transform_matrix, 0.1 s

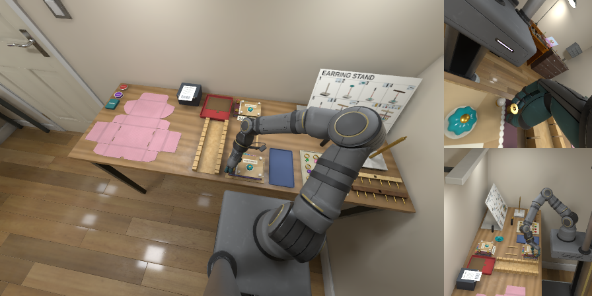R 294 167 41, 0 0 -100, -86 51 0, 20, tips 11 22 104, 18 56 106, 3 55 105. Base. Head 9 60. Camera 6 170 709, 50 8 -86, 16 -99 0
matrix: -0.512 -0.859 0.003 0.294 -0.859 0.512 0.004 0.167 -0.005 0.000 -1.000 0.041; gripper: 0.020; thumb: 0.011 0.022 0.104; index: 0.018 0.056 0.106; middle: 0.003 0.055 0.105
base: 0.000 0.000 0.000
head: 0.165 1.042

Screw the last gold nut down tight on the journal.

matrix: 0.116 -0.993 0.001 0.294 -0.993 -0.116 0.000 0.167 0.000 -0.001 -1.000 0.041; gripper: 0.028; thumb: 0.012 0.018 0.104; index: 0.018 0.060 0.105; middle: 0.003 0.059 0.105
